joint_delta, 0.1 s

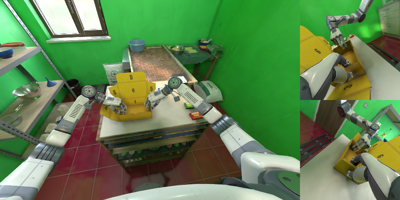R joints 46 30 -42 86 89 -78 -56, 548 -88 58, 0 17 -99, -2 99 17, 4, tips 16 46 123, 23 65 125, 6 65 124, -10 42 59, -21 41 53. L joints 43 27 -33 75 93 -87 -59, 546 113 42, -18 -27 -94, -5 96 -27, 0, tips 14 -43 124, 25 -53 126, 6 -58 126, -10 -43 55, -22 -42 51. Torso joints 719. Base. Head -9 46. Camera 128 -12 572, 69 -10 -72, -15 -99 0

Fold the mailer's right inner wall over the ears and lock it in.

R475502530487541515465496t502526486i499490496m500491496r500501498l500501498 L496498497494495503495500t503487495i498508497m499511495r500500500l501500501 B500500500 E501500
